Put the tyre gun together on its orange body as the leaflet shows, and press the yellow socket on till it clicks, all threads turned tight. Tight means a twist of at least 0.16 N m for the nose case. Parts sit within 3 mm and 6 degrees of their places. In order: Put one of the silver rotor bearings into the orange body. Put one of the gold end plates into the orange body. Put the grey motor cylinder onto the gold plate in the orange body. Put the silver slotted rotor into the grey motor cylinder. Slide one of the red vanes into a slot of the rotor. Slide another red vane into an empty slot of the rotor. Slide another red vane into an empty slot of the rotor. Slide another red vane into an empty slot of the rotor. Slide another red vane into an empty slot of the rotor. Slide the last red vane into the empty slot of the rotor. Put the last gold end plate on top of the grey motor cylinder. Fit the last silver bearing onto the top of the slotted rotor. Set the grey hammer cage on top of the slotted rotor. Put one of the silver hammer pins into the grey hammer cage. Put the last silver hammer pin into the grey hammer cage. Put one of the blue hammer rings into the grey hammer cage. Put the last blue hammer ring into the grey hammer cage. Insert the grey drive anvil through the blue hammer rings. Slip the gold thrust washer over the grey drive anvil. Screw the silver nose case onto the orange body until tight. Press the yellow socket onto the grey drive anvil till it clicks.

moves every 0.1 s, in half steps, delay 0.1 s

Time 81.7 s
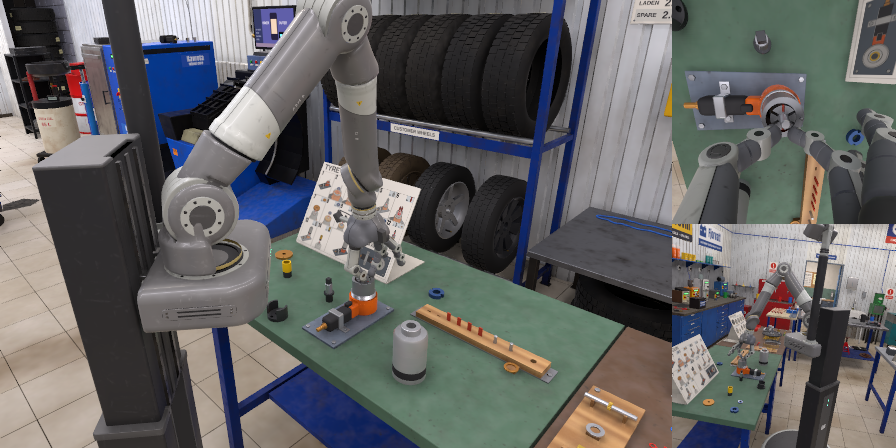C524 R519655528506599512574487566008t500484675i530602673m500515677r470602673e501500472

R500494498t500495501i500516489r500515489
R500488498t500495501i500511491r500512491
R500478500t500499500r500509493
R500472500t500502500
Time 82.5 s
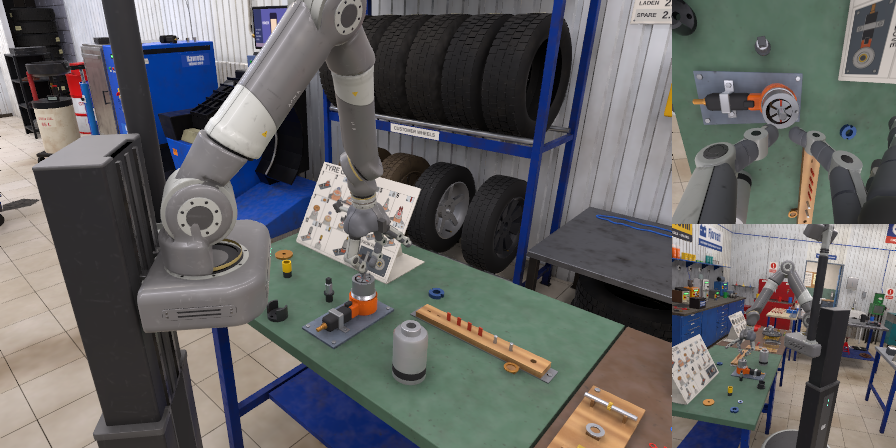C524 R519647528506599513574487566012t500481676i530624657m500516678r470624657e498497467

hold
R514494495t500499500m500501500
R533488489
R555494482
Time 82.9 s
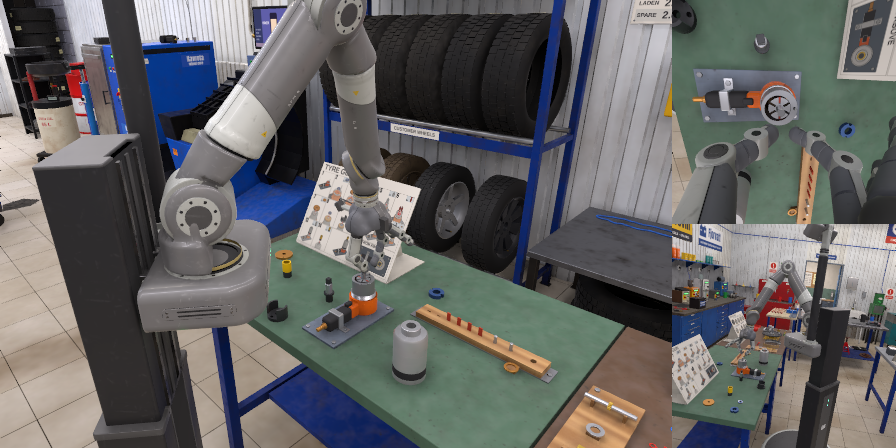C524 R521646527506599512574487566012t500481676i530624657m500517678r470624657e498497466

R577504475498500500500
R591514472
R598522468498500500500e551540470
R600528466496500498500e551546476
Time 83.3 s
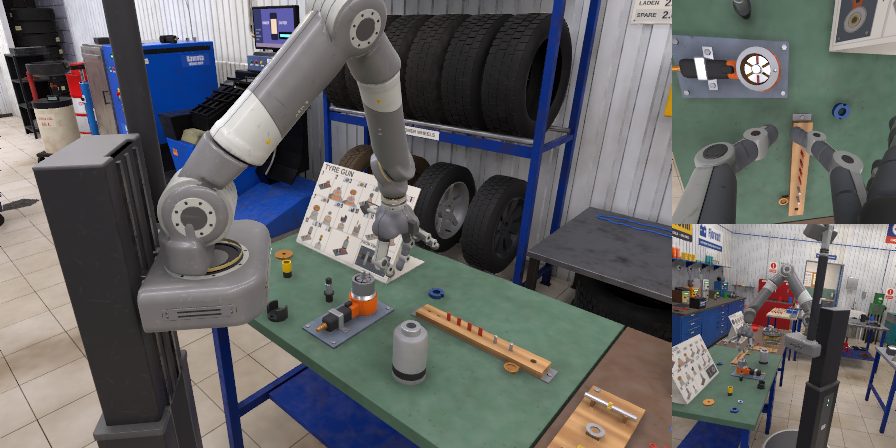C524 R539648521506599511574488566013t500480676i530624657m500517678r470625657e505501459

R600534468496500498500
R593544470496500498500
R587552474
R571556477498502498500
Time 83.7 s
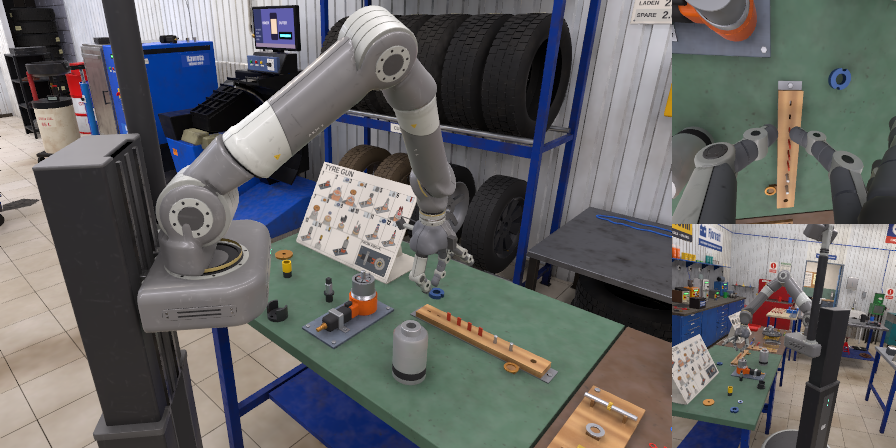C524 R560657514506599508574490567014t500480676i530624657m500517678r470625657e517513455

R549554482
R526542491498500496500
R510528498
R502514500
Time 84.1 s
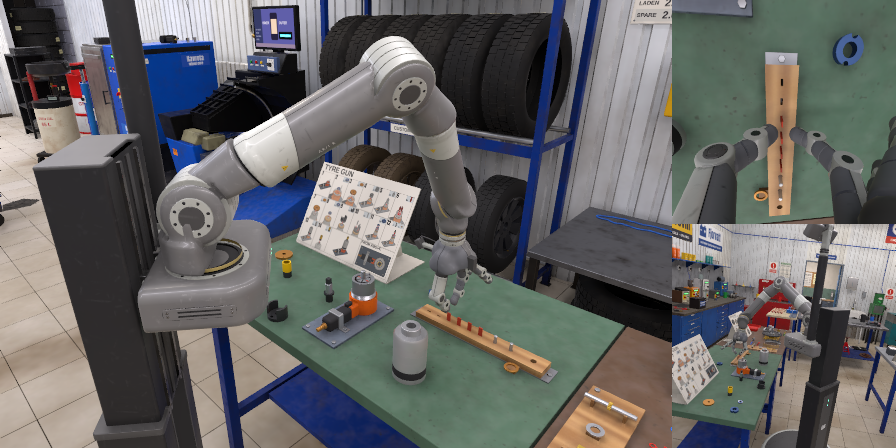C524 R570667511507600507574490567014t500480676i530624657m500517678r470625657e524524455

hold
hold
hold
hold
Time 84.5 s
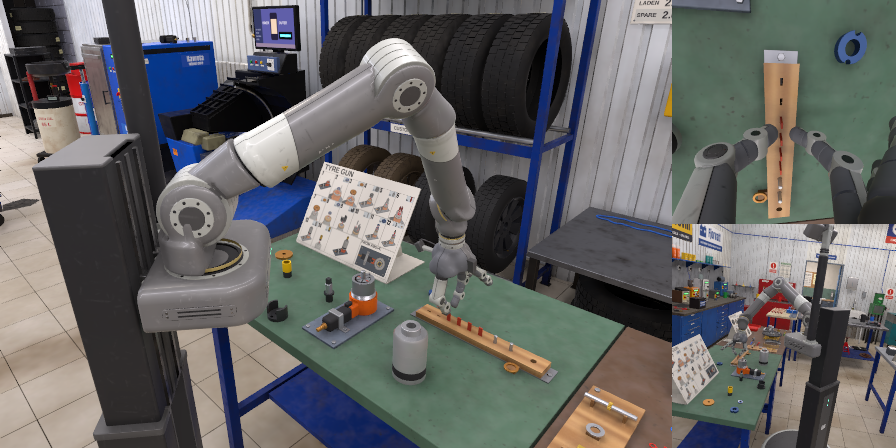C524 R570669511507599507574490567014t500480676i530624657m500517678r470625657e525525456

R498510502
R498520502
R498522502
R500518500
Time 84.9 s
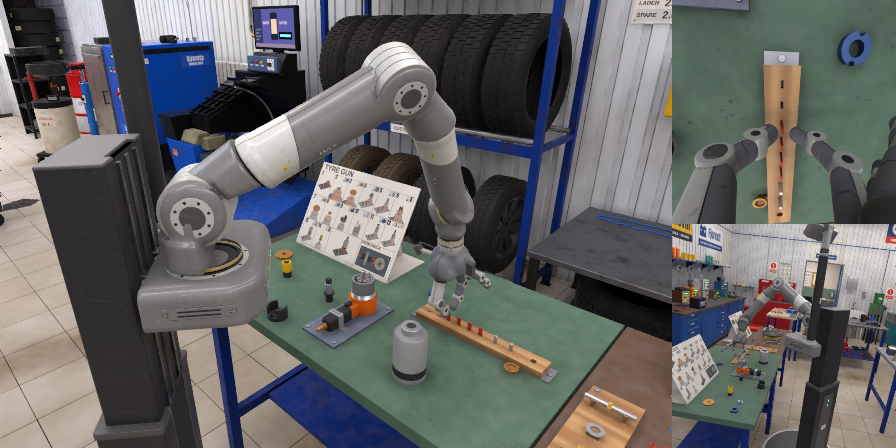C524 R570672511507599507574490567014t500480676i530624657m500517678r470625657e526526457

R500514500
R500512500
R500508500
R500504500
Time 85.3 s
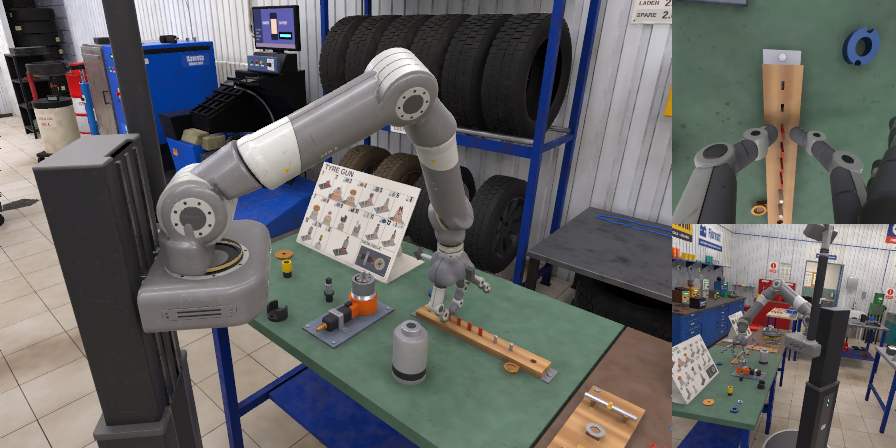C524 R570675511507599507574490567014t500480676i530624657m500517678r470625657e527528458

hold
hold
R500500500t500504500m500497500
Rt500505500m500496500
Rt500505500m500496500
